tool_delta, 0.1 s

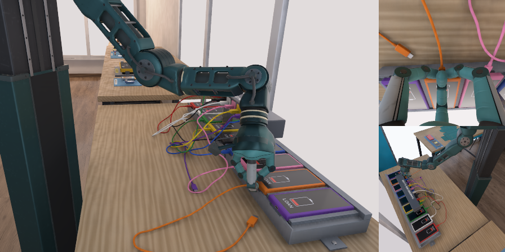R 174 372 590, 17 98 6, 31 -11 94, 12, tips 0 -14 138, 14 8 138, 12 -7 123. Base. Camera 412, 2 36 93, 100 -4 0

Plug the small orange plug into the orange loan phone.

R500500500500500500488t500504498i494499497m501500499
